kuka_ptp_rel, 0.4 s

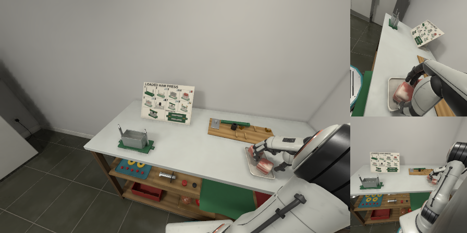R joints 63 12 104 10 92 -143, 373 -339 64, 0 1 -100, 76 64 0, 67, tips 21 22 177, 33 110 178, 9 111 178, -14 57 94, -30 56 85. Torso joints 403. Base. Camera 28 151 625, 81 -4 -59, -5 -100 0

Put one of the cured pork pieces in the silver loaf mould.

PTP_REL {A1 0.05, A2 0.14, A3 0.25, A4 0.19, A5 -0.36, A6 -0.13}
GRIP(53.0)
SET_thumb({thumb_x 0.1, thumb_y 3.0, thumb_z 0.0})
SET_index({index_x 0.0, index_y -5.7, index_z 0.0})
SET_middle({middle_x 0.0, middle_y -5.4, middle_z 0.0})
